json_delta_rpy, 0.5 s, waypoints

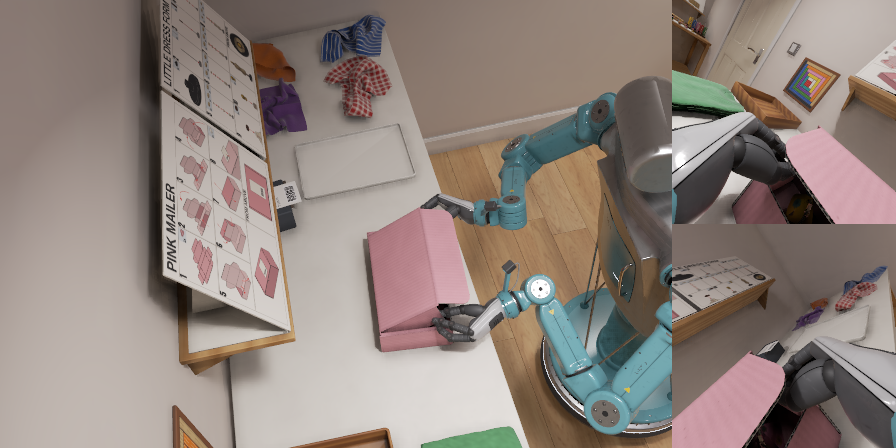R 598 -136 890, 91 37 -20, 38 -92 -1, 2, tips 16 37 124, 21 56 126, 4 54 126. L 597 125 888, 90 -38 -21, -38 -92 0, 2, tips 15 -38 125, 22 -56 127, 4 -54 125. Base. Camera 732 799 2213, 4 -59 -80, -99 10 -12

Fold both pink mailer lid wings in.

{"right": {"position": {"x": -29.1, "y": -16.3, "z": 12.2}, "rotation": {"roll": -0.9, "pitch": 0.8, "yaw": 1.8}, "grip": 0.26, "thumb": {"thumb_x": -0.2, "thumb_y": -12.8, "thumb_z": 0.0}, "index": {"index_x": 0.0, "index_y": 13.9, "index_z": -0.7}, "middle": {"middle_x": 0.0, "middle_y": 15.1, "middle_z": -1.0}}, "left": {"position": {"x": -27.6, "y": 16.1, "z": 15.0}, "rotation": {"roll": 0.2, "pitch": 0.6, "yaw": -2.5}, "grip": 0.25, "thumb": {"thumb_x": 0.0, "thumb_y": 11.5, "thumb_z": -1.1}, "index": {"index_x": -0.8, "index_y": -15.5, "index_z": -3.2}, "middle": {"middle_x": 0.0, "middle_y": -13.7, "middle_z": -0.2}}, "base": {"forward": 0.0, "left": 0.1, "turn_left": 0.0}}
